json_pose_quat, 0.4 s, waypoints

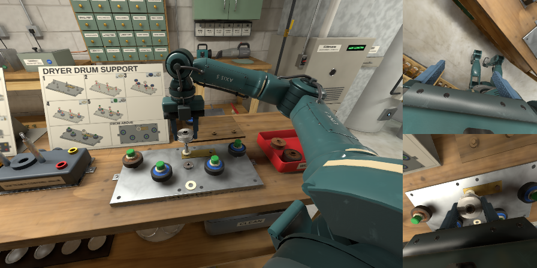R 457 -257 99, -1 0 -100, -47 -88 0, 50. L 309 271 302, 0 1 -100, 0 -100 -1, 110. Base. Head -37 34. Camera 100 -53 383, 66 -49 -56, -60 -80 0
{"right": {"position": [0.457, -0.257, 0.099], "rotation": [0.000, 0.971, -0.240, -0.003], "gripper": 0.050}, "left": {"position": [0.309, 0.271, 0.302], "rotation": [0.003, -1.000, 0.000, 0.001], "gripper": 0.110}, "base": [0.000, 0.000, 0.000], "head": [-0.640, 0.600]}

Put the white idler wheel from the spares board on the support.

{"right": {"position": [0.457, -0.256, 0.061], "gripper": 0.040}, "head": [-0.638, 0.600]}
